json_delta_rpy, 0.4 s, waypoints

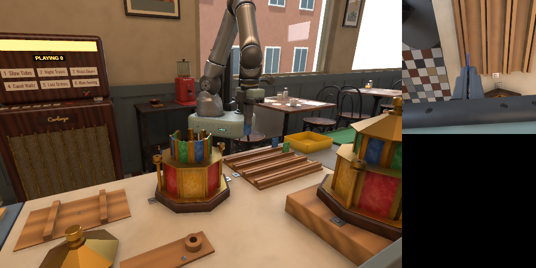R 308 284 157, 0 0 -100, 60 80 0, 2. Base. Camera 1059 485 362, -84 -45 -32, -47 89 -2

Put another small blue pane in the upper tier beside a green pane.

{"arm": {"position": {"x": 125.5, "y": -68.9, "z": 58.1}, "rotation": {"roll": -0.1, "pitch": -0.2, "yaw": 0.0}, "grip": 0.00}, "base": {"forward": -0.1, "left": 0.0, "turn_left": 0.0}}
